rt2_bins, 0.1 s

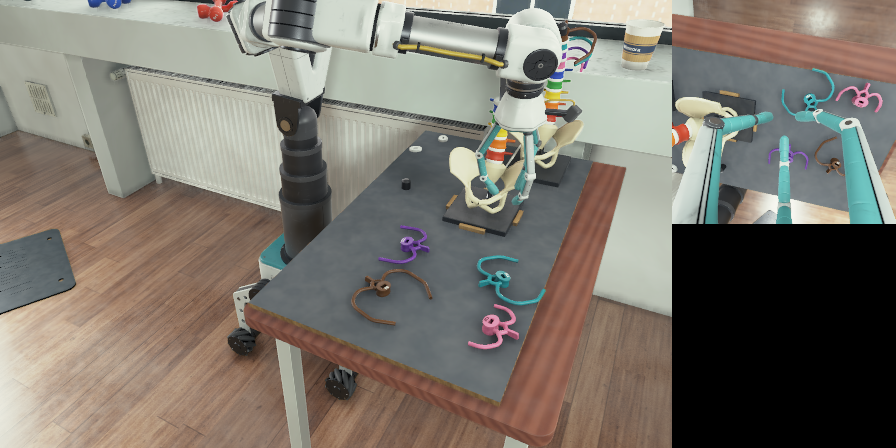R 651 -256 930, 0 10 -99, -36 -93 -9, 40, tips 0 -26 200, 23 13 200, -22 14 200. Base. Camera 816 -1170 1451, -43 71 -55, 87 50 -4

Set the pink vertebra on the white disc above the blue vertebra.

0 131 112 119 126 128 122 198 128 128 128 128 128 128 128 128 128 128 128 128
